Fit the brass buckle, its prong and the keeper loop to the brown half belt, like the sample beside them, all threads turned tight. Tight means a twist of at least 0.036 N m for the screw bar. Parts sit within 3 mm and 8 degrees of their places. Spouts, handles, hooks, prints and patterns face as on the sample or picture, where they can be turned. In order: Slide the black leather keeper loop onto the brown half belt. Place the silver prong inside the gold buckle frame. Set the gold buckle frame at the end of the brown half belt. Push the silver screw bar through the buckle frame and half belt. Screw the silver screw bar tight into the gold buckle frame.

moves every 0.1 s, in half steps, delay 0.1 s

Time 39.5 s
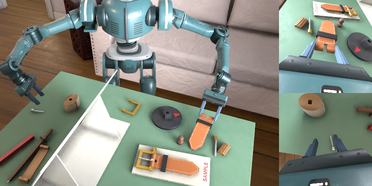C542 R375730488544590498494500400052e357685565 L584740466461558429413500549063e614691578

R476536489501500498497 L502522507505500498500
R493532495500500500500 L502518505505500498500
R499522497499500502497 L501514503503500497500
R502512501 L501508503
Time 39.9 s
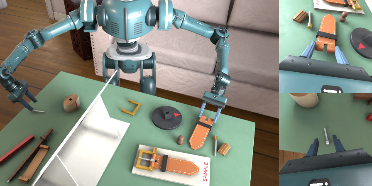C542 R368737485546589497494500400046e360687560 L584745467462562431413500549063e613692577

R502504501500500500497
hold
R501498498500500500497
hold
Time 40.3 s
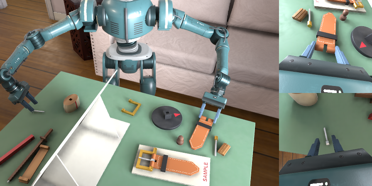C542 R368739485546589497494500400040e360688560 L584746468462563432413501549063e613692577

R500500500500500500497 L500504500
L500506500
R500500500500500500497 L500508500
L500508500
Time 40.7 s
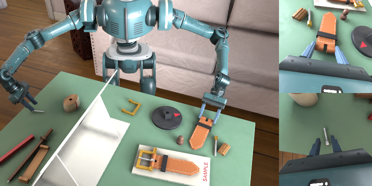C542 R368739485546589497494500400034e360688560 L584747468462563432413501549063e613692577

R500500500500500500497 L500510500
L500500500
R501500498500500500497
R500500500
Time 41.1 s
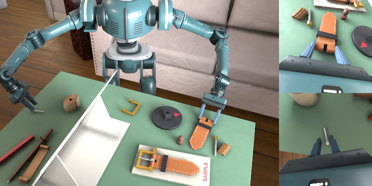C542 R368739485546589497494500400028e360688560 L584747468462562431413501549063e613693577

R500500500500500500497
R500500500
R500500500500500500497
hold
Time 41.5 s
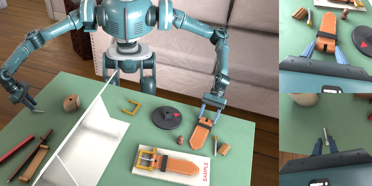C542 R368739485546589497494500400022e360688560 L584747468462562432413501549063e613693577

hold
L500500500502500501509
hold
L500500500500500500500
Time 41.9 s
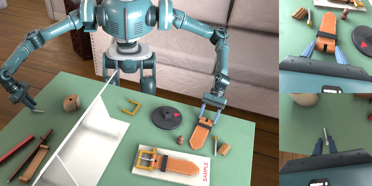C542 R368739485546589497494500400019e360688560 L584747468462563432413500549066e613693577

hold
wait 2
R503500499
R504504500
R507506498500498500500
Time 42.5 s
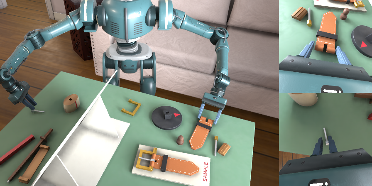C542 R369739485546589497494500400019e360688560 L584747468462563432413500549072e613693577

R509508499
R509506499
R507506498
R507508498500498500500
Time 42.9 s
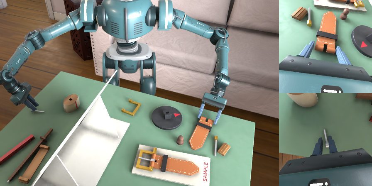C542 R370740485546589498495500400019e361689560 L584747468462563432413500549072e613693577

R506508500
R506508500
R504508500499500502500
R503508499
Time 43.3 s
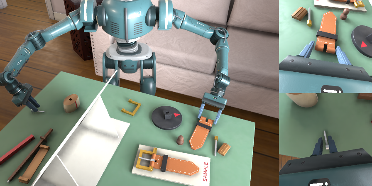C542 R372742484546589498495500400019e361689559 L584747468462563432413500549072e613693577

R500508500
R500510500
R500510500
R502510501
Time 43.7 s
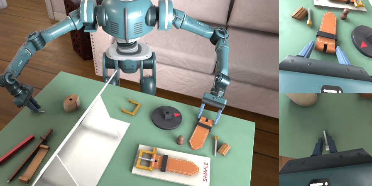C542 R372744484545589498496500400019e361690560 L584747468462563432413500549072e613693577

R502510501
R500510500
R499510502
R499512502
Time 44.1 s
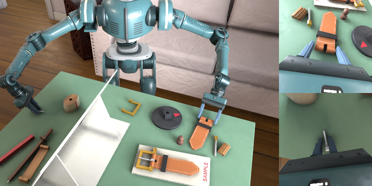C542 R372746484545589498496500400019e361691559 L584747468462563432413500549072e613693577

R500500500
hold
hold
hold
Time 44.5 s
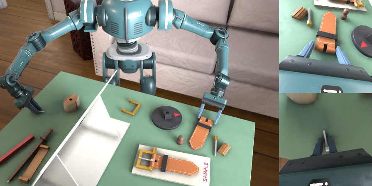C542 R372746485545589498496500400019e362691559 L584747468462563432413500549072e613693577

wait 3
R500498500500500500496
hold
R500498500500500500496
R500500500500500500496
R500500500
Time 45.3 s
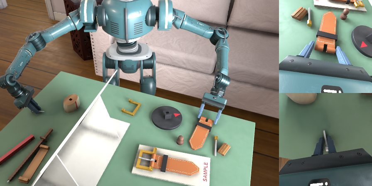C542 R372746485545589498496500400015e361691560 L584747468462563432413500549072e613693577

R500500500500500500497
hold
R500500500500500500497
hold
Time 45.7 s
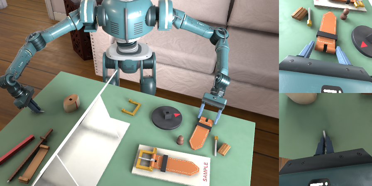C542 R372746485545589498496500400006e361691560 L584747468462563432413500549072e613693577

hold
R500500500500500500505
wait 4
R500482500500500500490 L501482503
R502464501 L500462506500502500535
R504444508 L491444512500506500500
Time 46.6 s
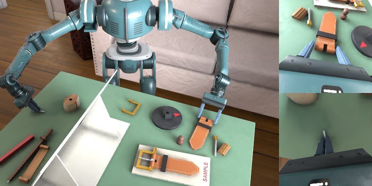C542 R372745484545589498496500400005e361690560 L584746468462563432413500549072e613692577

R512432519501496498500 L474438518501514498500
R530444547500490496500 L439452527501532496500
R546464577500486494500 L407474534503548497500
R557476594501482492500 L390486538503554497500
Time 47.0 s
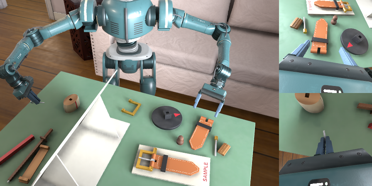C542 R375732490546589499499500400005e357686565 L578734472455564437419501559103e615687579

R562480597503482491500 L387486539501556496500
R567484595503482491500 L389488540504556495500
R573488586502482490500 L390488538504556495500
R584492572501482492500 L391490536503556497500
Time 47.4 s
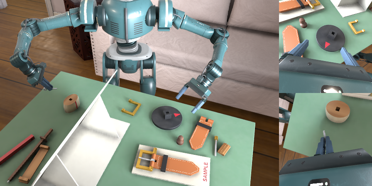C542 R388728510550587506512500401005e351680582 L554731480436567462450501587107e612692572

R596496559503482492500 L389494534503554497500
R602500548503482492500 L389502523502554494500
R601502539503482491500 L388508514500554494500
R593502532503484492500 L389512506500554496500
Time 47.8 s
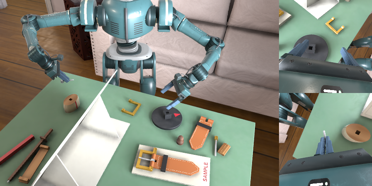C542 R408727524552584514525500403005e350678585 L529730487428570493490500600107e602699558

R579502529502488494500 L390516502500554496500
R562502523500490494500 L402516500500548496500
R547502517500492496500 L419514500500538496500
R532500512501496498500 L446520501499526497500
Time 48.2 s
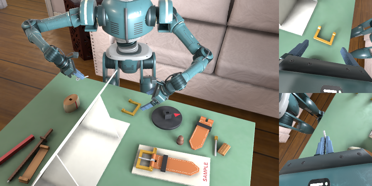C542 R425728530554581521535500406005e352683580 L506733488434572521530500595107e583702539

R523500508501498498500 L472528500498516499500
L490528498498508499500
R504500501 L498522499
L499512502500500500500
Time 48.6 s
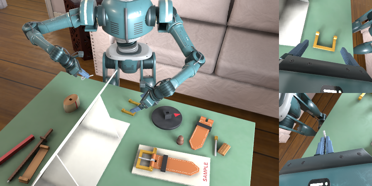C542 R431728532555581522537500407005e352684578 L498738488439573530544500590107e574703534

L500504500
hold
hold
hold
L497512503
